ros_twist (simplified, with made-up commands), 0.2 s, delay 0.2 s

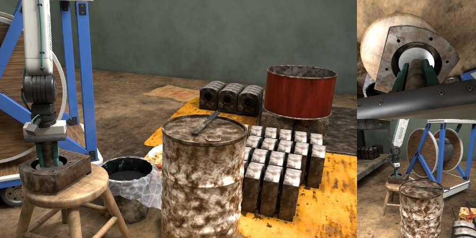R 112 -628 347, 0 0 -100, -98 20 0, 30. Camera 68 -1653 807, 39 86 -32, 91 -41 2

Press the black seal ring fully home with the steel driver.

twist: {linear: {x: 0.000, y: -0.006, z: 0.036}, angular: {x: 0.00, y: 0.00, z: 0.00}}
gripper: {position: 0.020}
